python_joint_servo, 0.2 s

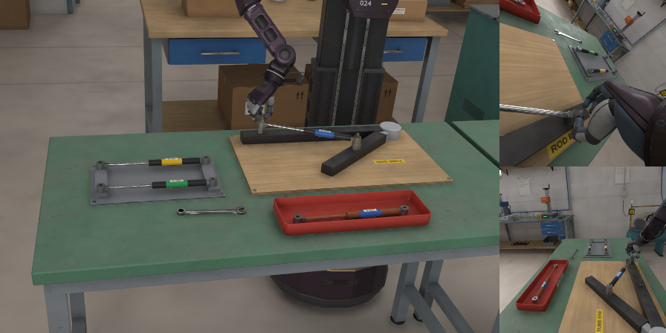R joints 83 67 -128 107 -152 63 -59, 429 -377 68, 0 0 -100, 66 -75 0, 12, tips 14 22 90, 14 57 92, 5 37 62, -8 34 55, -18 33 50. Torso joints 807. Base. Camera 2119 -576 843, -87 9 -48, 7 100 6
arm.servo_j([1.449, 1.170, -2.229, 1.875, -2.650, 1.093, -1.022])
arm.gripper.move(0.012)
arm.move_thumb(0.014, 0.022, 0.090)
arm.move_index(0.014, 0.057, 0.092)
arm.move_middle(0.005, 0.037, 0.062)
arm.move_ring(-0.008, 0.034, 0.055)
arm.move_little(-0.018, 0.033, 0.050)
torso.move(0.807)
base.move(0.000, 0.000, 0.000)

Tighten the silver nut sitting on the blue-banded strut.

arm.servo_j([1.445, 1.168, -2.228, 1.871, -2.650, 1.092, -1.018])
arm.gripper.move(0.008)
arm.move_thumb(0.015, 0.027, 0.089)
arm.move_index(0.015, 0.052, 0.090)
arm.move_middle(0.005, 0.037, 0.061)
arm.move_little(-0.018, 0.033, 0.049)
